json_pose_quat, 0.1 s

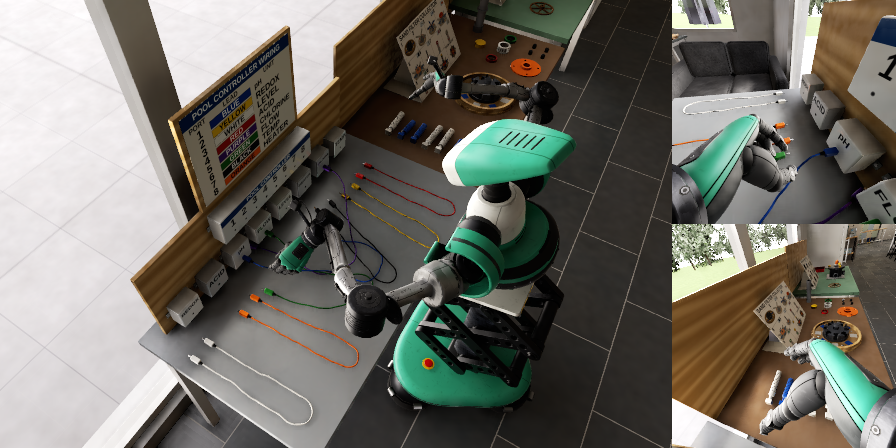R 494 -399 264, 70 1 -71, 1 -100 0, 96, tips 15 -12 123, 21 106 124, 4 106 125, -13 107 122, -28 104 102. L 570 376 108, 60 7 -80, 10 -99 0, 13, tips 15 -27 124, 15 -67 125, 6 -44 74, -10 -40 66, -22 -39 60. Base. Camera -15 975 1353, 32 -52 -79, -85 -53 0
{"right": {"position": [0.494, -0.399, 0.264], "rotation": [0.002, -0.925, -0.002, -0.381], "gripper": 0.096, "thumb": [0.015, -0.012, 0.123], "index": [0.021, 0.106, 0.124], "middle": [0.004, 0.106, 0.125], "ring": [-0.013, 0.107, 0.122], "little": [-0.028, 0.104, 0.102]}, "left": {"position": [0.570, 0.376, 0.108], "rotation": [0.018, -0.947, -0.048, -0.318], "gripper": 0.013, "thumb": [0.015, -0.027, 0.124], "index": [0.015, -0.067, 0.125], "middle": [0.006, -0.044, 0.074], "ring": [-0.010, -0.040, 0.066], "little": [-0.022, -0.039, 0.060]}, "base": [0.000, 0.000, 0.000]}

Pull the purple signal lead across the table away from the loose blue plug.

{"right": {"position": [0.495, -0.399, 0.263]}, "left": {"position": [0.535, 0.346, 0.109], "rotation": [0.047, -0.940, -0.122, -0.314], "thumb": [0.015, -0.026, 0.124], "index": [0.015, -0.066, 0.125]}}
